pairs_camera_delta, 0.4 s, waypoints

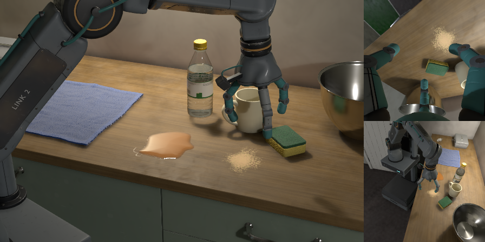R 162 -6 1249, 12 87 48, -11 -47 88, 100, tips 0 -58 147, 50 29 147, -50 29 147. Camera 723, -1 -88 -47

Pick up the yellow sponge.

position x=+71 y=-5 z=+110 rotation rx=+1.0 ry=-13.5 rz=-9.4 thumb thumb_x=+0 thumb_y=+0 thumb_z=-1 index index_x=+1 index_y=+0 index_z=+0 middle middle_x=+0 middle_y=+0 middle_z=+0
